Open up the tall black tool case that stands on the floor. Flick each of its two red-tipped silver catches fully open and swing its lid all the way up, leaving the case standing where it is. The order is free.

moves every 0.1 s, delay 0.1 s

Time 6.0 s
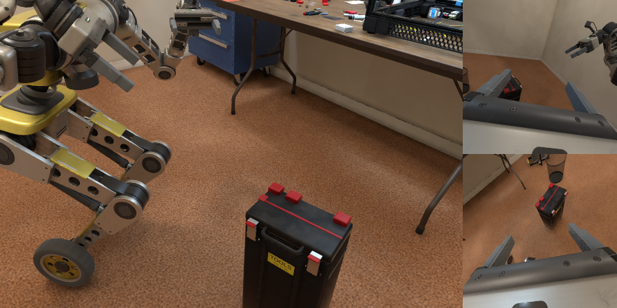C534 R453562410567573514514505401110e366555361 L475565496520507402402496480110e433621577

hold
R500502500e500502500 L500502500
R500508500e500508500 L500508500e500508500
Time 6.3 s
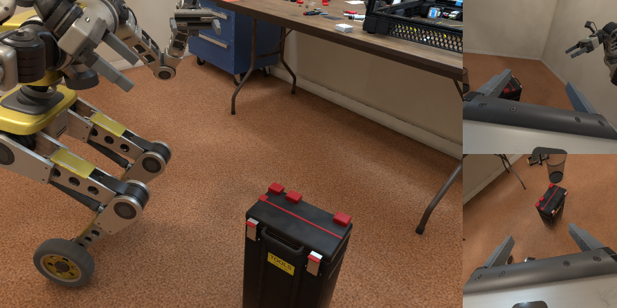C534 R453563410567573514514505401110e366555361 L475565497520507402402496480110e433621577

R500516500e500516500 L500516500e500516500
R500522500e497520501 L500522500e498522500
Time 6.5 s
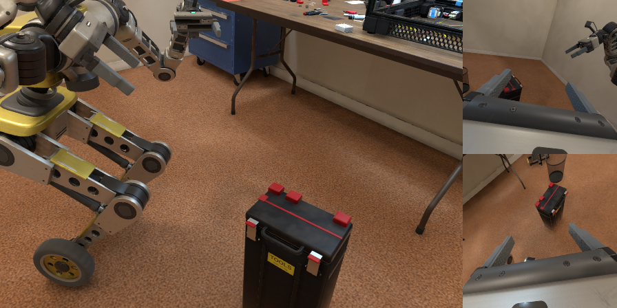C534 R453566410567573514514505401110e366558361 L475569497520507402402496480110e433624577

R500527500e493519502 L500526500e495524500
R500524500e496519501 L500523500e497522500
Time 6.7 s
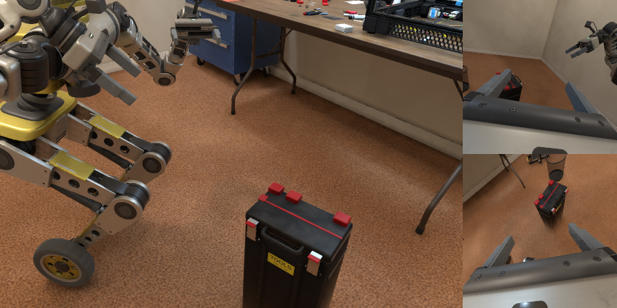C534 R453572410567573514515505401110e364563362 L475575497520507402402497480110e432630577

R500520500e499520500 L500521500e499520500
R500519500e500520500 L500520500e500520500
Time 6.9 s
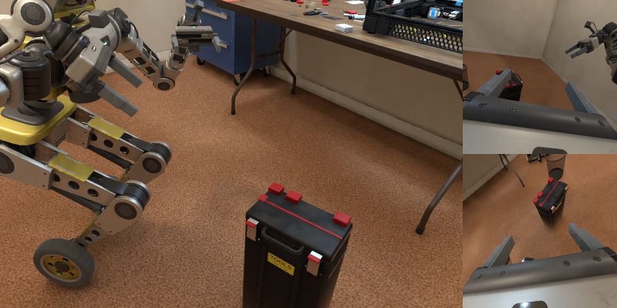C534 R453577410567573514514505401110e364567362 L475580496520507402402496480110e431634577

R500519500e501520500 L500519500e501520500
R500519500e501521499 L500519500e502519500
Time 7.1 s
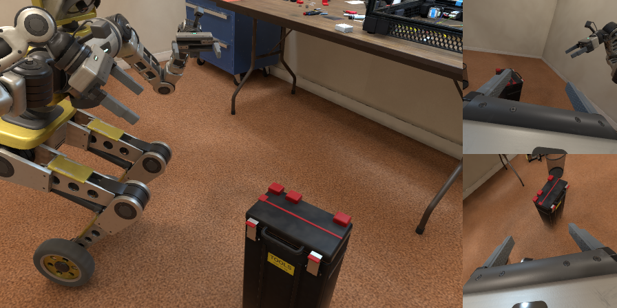C534 R453581410567573514514505401110e364571362 L475584497520507402402496480110e432639577

R500518500e504522499 L500517500e503519500
R500512500e507521497 L500512500e506515500
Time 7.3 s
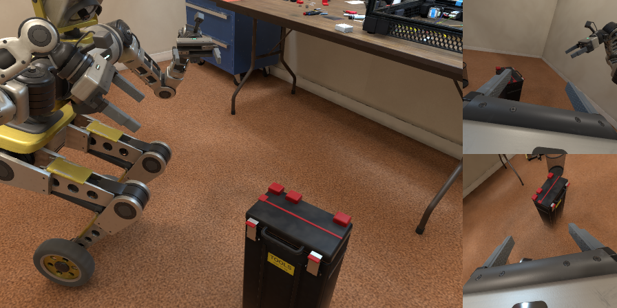C534 R453586410567573514515505401110e365576362 L475588497520507402402497480110e432643577

Re505511498 L500505500e505507501
hold
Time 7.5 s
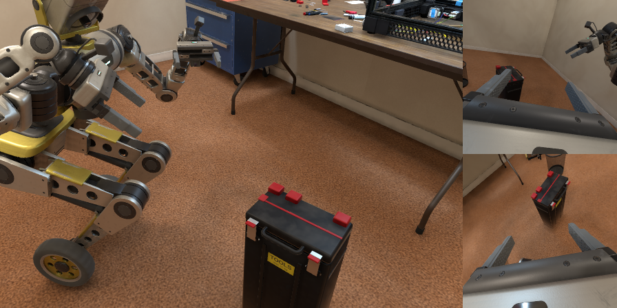C534 R453587410567573514514505401110e366579361 L475589496520507402402496480110e434645577

hold
hold
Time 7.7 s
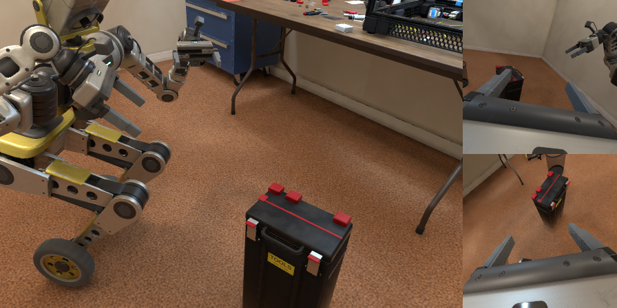C534 R453586410567573514514505401110e366579361 L475589497520507402402496480110e434645578

R500501500
R501502499500500500468
R504504497502501499500
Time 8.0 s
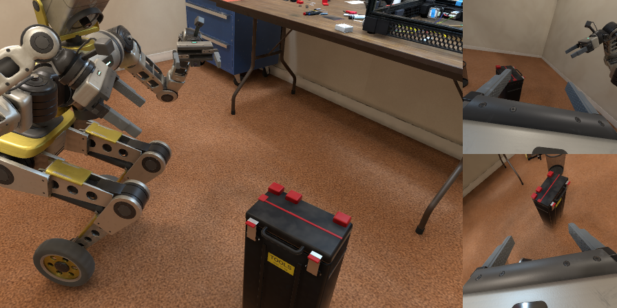C534 R453587410567573514514505401108e366579361 L475589497520507402402496480110e433645578

R509508494504502497500
R516516489506503494500
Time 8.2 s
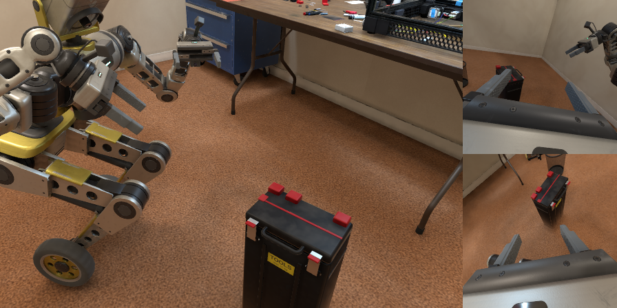C534 R454588409568572515514507401078e363578363 L475589497520507402402496480110e433645578

R523523484509504492500
R528528479513505491500
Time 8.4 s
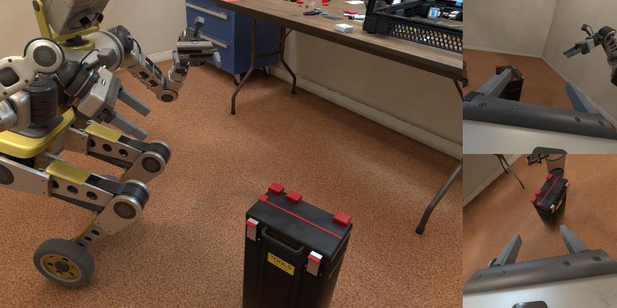C534 R458592407572568517512512401078e357577365 L475589497520507402402496480110e433645578

R531531476515506491500
R531533475515507491500
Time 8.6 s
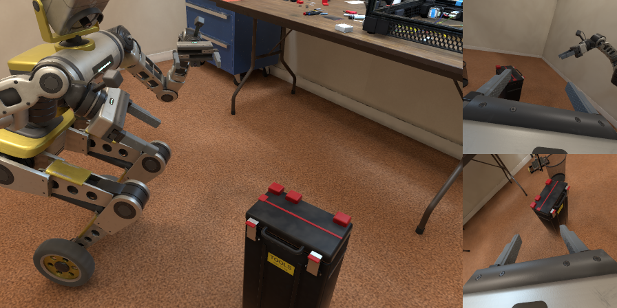C534 R465598402577561521509522403078e356576366 L475589497520507402402496480110e433645578

R531534475515508492500
R530534475515508493500
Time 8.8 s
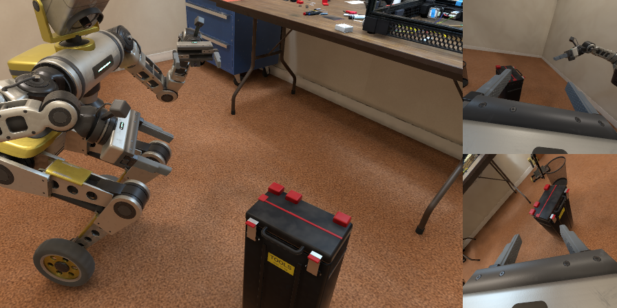C534 R472606396582553523506532406078e358576365 L475589497520507402402496480110e433645578

R529534476515508493500
R528533477516508494500
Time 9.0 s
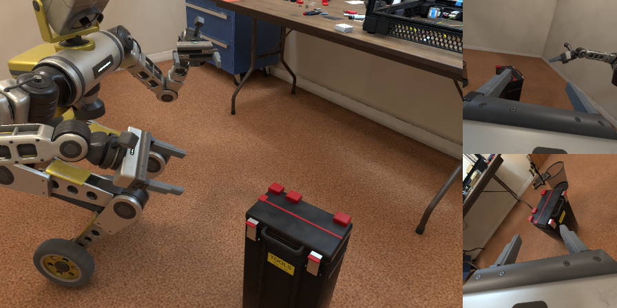C534 R478613391585546524502543410078e363578363 L475589497520507402402496480110e433645578

R525530480515508495500
R517520486509506497500
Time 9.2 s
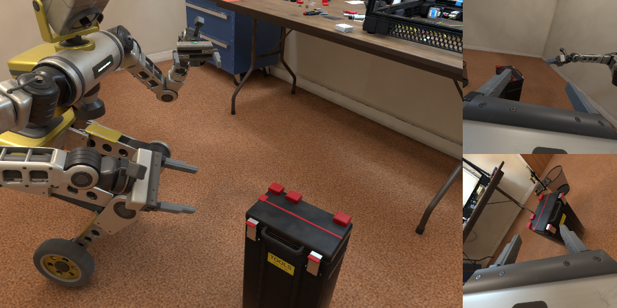C534 R484620387589539524499554416078e368581361 L475589497520507402402496480110e433645578

R508510493505503498500
R505505495503502499500
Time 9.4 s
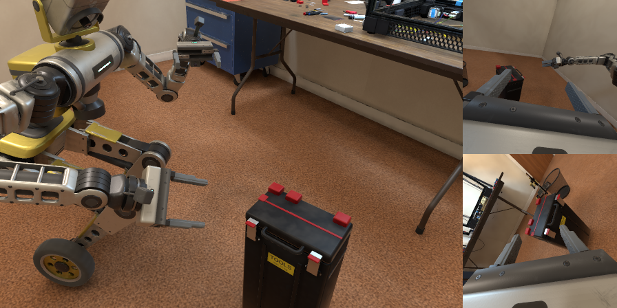C534 R487624384590536523497559419078e370582360 L475589497520507402402496480110e433645578

R504505495503502499500
R504505497503501499500
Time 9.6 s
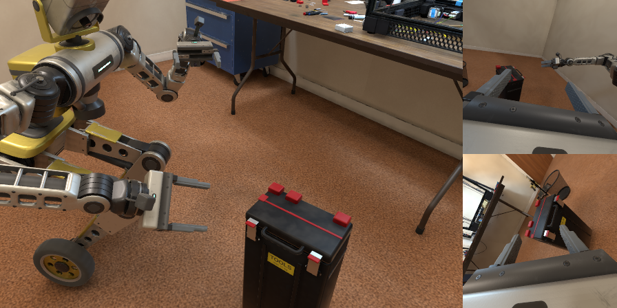C534 R489625383591535523496561421078e371583360 L475589497520507402402496480110e433645578

R504505496503501499500e503509499 Le499500500
R505505495503502499500e502511499 Le499500500
